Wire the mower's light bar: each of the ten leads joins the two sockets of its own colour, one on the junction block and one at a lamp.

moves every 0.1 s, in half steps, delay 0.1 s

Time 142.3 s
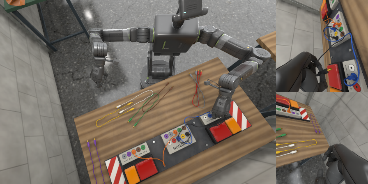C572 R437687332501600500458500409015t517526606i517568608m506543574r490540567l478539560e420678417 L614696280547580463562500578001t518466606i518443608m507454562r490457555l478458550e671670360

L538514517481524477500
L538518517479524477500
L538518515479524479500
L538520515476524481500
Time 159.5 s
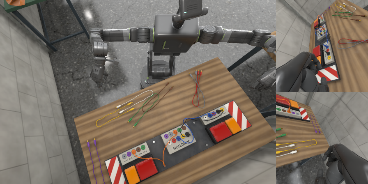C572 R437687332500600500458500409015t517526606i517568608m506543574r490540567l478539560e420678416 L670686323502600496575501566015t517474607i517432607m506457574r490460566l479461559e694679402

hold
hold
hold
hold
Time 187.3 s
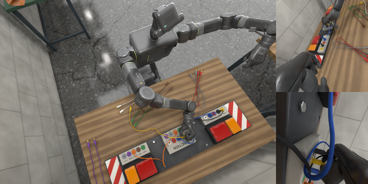C572 R564722244442543431574493433000t516542605i519550607m506545563r490543556l478542551e501671301 L663687360500600500539500592015t517474607i517432607m506457574r490460566l479461559e650679440

hold
hold
Rt505523482i505478481r500500501l500500501
Rt503510493i502492492m500498503r500500503
Rt501492500i499511500m500500506r500499506l501498504
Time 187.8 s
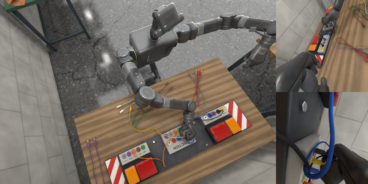C572 R564722244442543431575495434000t516542605i520550607m506545563r490543556l478542551e502670301 L663686360500600500539500592015t517474607i517432607m506457574r490460566l479461559e650679440

Rt501485501i498518501m500499507r500498506l501497507
Rt501482502i497518502m500500506l501498506
Rt502485501i498511501m500500508r500499502
Rt500494500i499503500m500500505r500500502l500500502
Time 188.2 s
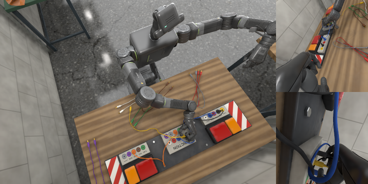C572 R565724245442543431575496434014t517526607i517568608m506543571r490541563l479539558e502671301 L664687360500600500539500592015t517474607i517432607m506457574r490460566l479461559e650679440

Rt500501500i500499500m500500502r500500502
R496492501r500500502
R499480504t500503500
R505468509r500499501
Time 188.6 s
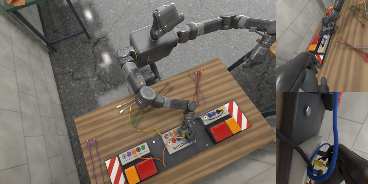C572 R565722245442543431575496434016t517525607i517568608m506543574r490541565l478539559e502670301 L663686360500600500539500592015t517474607i517432607m506457574r490460566l479461559e650679440

R512458518r500499501
R524452531
R540452550e534488519
R524444548e517488510
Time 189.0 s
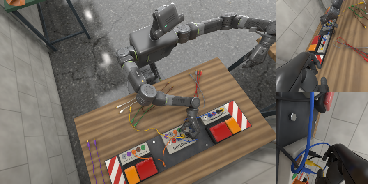C572 R570713251442543431575496434015t517526607i517568608m506543574r490540566l478539559e505666304 L663686360500600500539500592015t517474607i517432607m506457574r490460566l479461559e650679440

R484432530e480472497
R438424510504504497500
R408432506509510491500
R394448508516514486500
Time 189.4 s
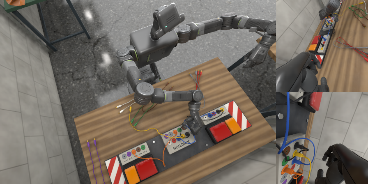C572 R561700255441546434573496432015t517526607i517568608m506543574r490540566l478539559e495658301 L663686360500600500539500592015t517474607i517432607m506457574r490460566l479461559e650678440

R390458510518518484500
R388464511518520482500
R386470511519520480500
R384476511519520480500
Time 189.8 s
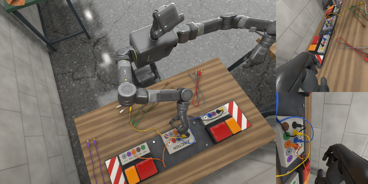C572 R539693258441561448564496423015t517526607i517568608m506543574r490540566l478539559e473652299 L663687360500600500539500592015t517474607i517432607m506457574r490460566l479461559e650679440

R384478509517520480500
R382480509517520478500
R384482509515520478500
R384484511515522478500
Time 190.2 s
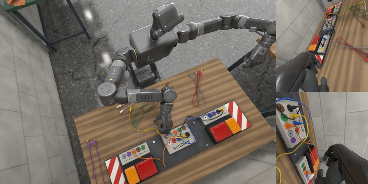C572 R515689260445576464552497415015t517526607i517568608m506543574r490540566l478539559e449653301 L663687360500600500539500592015t517474607i517432607m506457574r490460566l479461559e650679440

R384486511515522476500
R382486511513522476500
R380488510514522474500
R380490510512522473500
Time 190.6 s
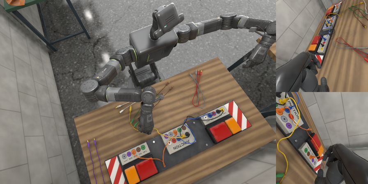C572 R494687262454586478540498408015t517526607i517568608m506543574r490540566l478539559e432657306 L663687360500600500539500592015t517474607i517432607m506457574r490460566l479461559e650679440

R380492510512522471500
R384492511510522471500
R386494511510524471500
R392494510508524469500
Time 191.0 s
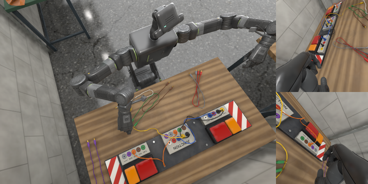C572 R471686264471595491525498403015t517526607i517568608m506543574r490540566l478539559e412666318 L663687360500600500539500592015t517474607i517432607m506457574r490460566l479461559e650679440

R400496509506524469500
R414498509506524469500
R434500507504524470500
R459500505503518476500
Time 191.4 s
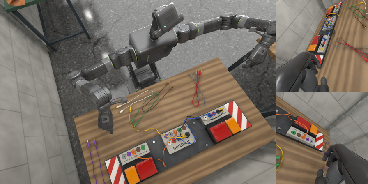C572 R452686266492600499507500400015t517526607i517568608m506543574r490540566l478539559e400675331 L663686360500600500539500592015t517474607i517432607m506457574r490460566l479461559e650679440

R482498502
R496498499
hold
hold
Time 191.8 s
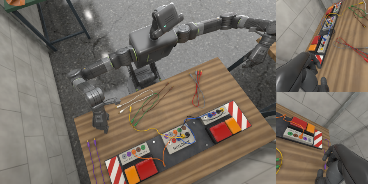C572 R449686267500600500502500400015t517526607i517568608m506543574r490540566l478539559e397678335 L663686360500600500539500592015t517474607i517432607m506457574r490460566l479461559e650679440

hold
hold
R500500500
hold
hold
R500500502
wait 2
B500499500
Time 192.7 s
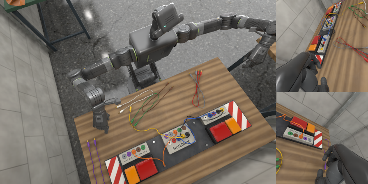C572 R449687267500600500502500400015t517526607i517568608m506543574r490540566l478539559e397678335 L663686360500600500539500592015t517474607i517432607m506457574r490460566l479461559e650679440

B500492500
B500480500
B499466500
B499453500
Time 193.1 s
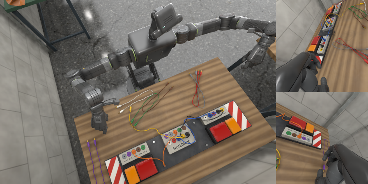C572 R446686265499600500502500400015t517526607i517568608m506543574r490540566l478539559e394678334 L660687358500600500538500592015t517474607i517432607m506457574r490460566l479461559e647679439

B499443500
B500438500
B499439501
B499443501
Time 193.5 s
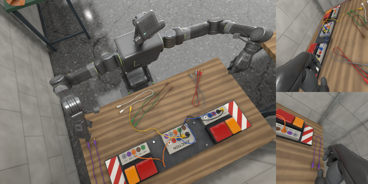C572 R421687255500600500502500400015t517526607i517568608m506543574r490540566l478539559e373679325 L636686348501600500539500592015t517474607i517432607m506457574r490460566l479461559e626678430

B499450500
B500460500
B500473500
hold
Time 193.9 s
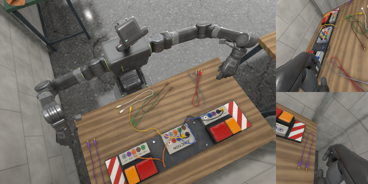C572 R403687247500600500502500400015t517526607i517568608m506543574r490540566l478539559e353678317 L617686341501600500538500592015t517474607i517432607m506457574r490460566l479461559e606679422

hold
hold
hold
R492502497
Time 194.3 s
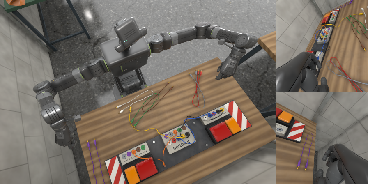C572 R404686248499600500502500400015t517526607i517568608m506543574r490540566l478539559e351678315 L618687341500600500538500592015t517474607i517432607m506457574r490460566l479461559e604679421

hold
hold
hold
hold
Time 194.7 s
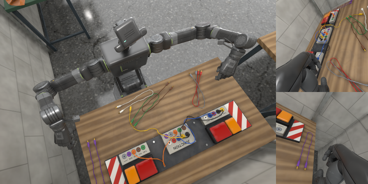C572 R403687247500600500502500400015t517526607i517568608m506543574r490540566l478539559e351678316 L617686340500600500539500592015t517474607i517432607m506457574r490460566l479461559e604679421

hold
hold
L465496489501512504500
L430496479503526506500
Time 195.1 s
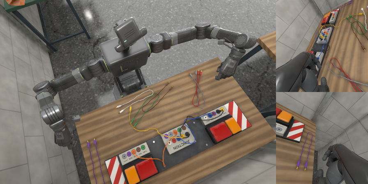C572 R403686247500600500502500400015t517526607i517568608m506543574r490540566l478539559e351678315 L617686340500600500539500592015t517474607i517432607m506457574r490460566l479461559e604679421

L407496470505534509500
L398498466507534509500
L392502465507534509500
L393504468507532509500
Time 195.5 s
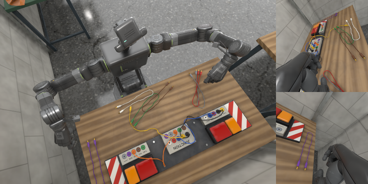C572 R403687247500600500502500400015t517526607i517568608m506543574r490540566l478539559e351678315 L594686333494600505562499579015t517474607i517432607m506457574r490460566l479461559e606677413

L393506468507530509500e505488448
L393508468507530509500e503488446
L393508468507530507500e500488436
L393510468507528507500e499494431
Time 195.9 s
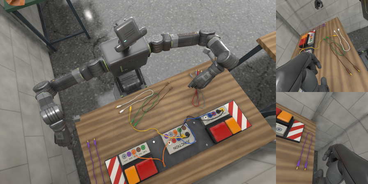C572 R403687247500600500502500400015t517526607i517568608m506543574r490540566l478539559e351678315 L572688326491599513577499563015t517474607i517432607m506457574r490460566l479461559e606675401

L394510466505528507500e494490423
L393514468507526505500
L393514468507526505500
L393516468507526505500
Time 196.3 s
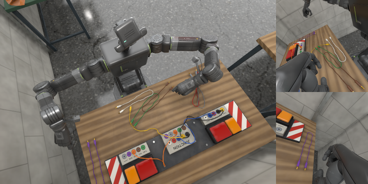C572 R403687247500600500502500400015t517526607i517568608m506543574r490540566l478539559e351678315 L550691319490598520588499547015t517474607i517432607m506457574r490460566l479461559e605674384

L395518468507526505500e474496410
L395520468507526505500e464496404
L395524468506526503500e457502401
L395526470506526503500e450502405
